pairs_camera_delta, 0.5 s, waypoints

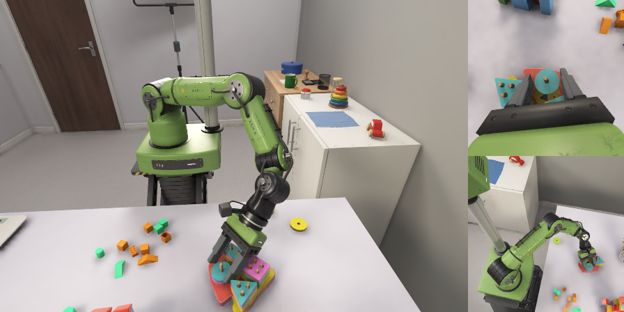R -29 263 574, -53 85 1, -61 -39 69, 55. Camera 559, -3 -86 -51

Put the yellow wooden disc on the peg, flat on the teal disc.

position x=+11 y=-47 z=-16 rotation rx=-0.2 ry=-2.5 rz=-1.5 grip=+15
